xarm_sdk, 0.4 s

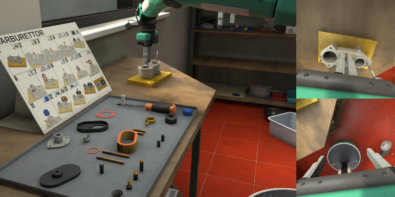R 487 -118 259, 0 0 -100, 0 -100 0, 110. L 748 98 91, 1 1 -100, 14 -99 0, 6. Base. Camera -62 1171 404, 56 -75 -34, -80 -60 1
right.set_servo_cartesian([487.2, -117.9, 258.7, 180.0, 0.1, 0.0])
right.set_gripper_position(850)
left.set_servo_cartesian([747.7, 98.0, 91.2, -179.8, -0.5, 8.0])
left.set_gripper_position(45)
base.move(0.0, 0.0, 0.0)

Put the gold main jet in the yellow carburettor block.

right.set_servo_cartesian([487.3, -117.9, 258.7, 179.9, 0.1, 0.0])
left.set_servo_cartesian([748.1, 98.2, 84.6, -179.8, -0.5, 8.0])
left.set_gripper_position(0)
